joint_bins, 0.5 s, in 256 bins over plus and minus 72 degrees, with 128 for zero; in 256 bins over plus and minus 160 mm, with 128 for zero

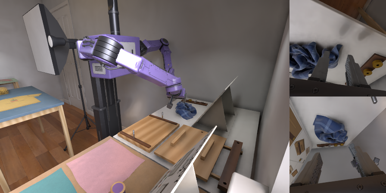R joints 91 29 61 93 -19 -35 -74, 465 49 944, -12 77 -62, -99 -16 0, 70. L joints 134 76 2 133 -125 -53 93, 355 329 856, 29 2 -96, -9 100 0, 36. Torso joints 831. Base. Camera 721 -741 1239, -50 80 -32, 85 52 -3

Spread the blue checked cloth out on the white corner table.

128 128 128 128 128 128 128 190 96 119 150 118 115 136 138 98 128 128 128 128
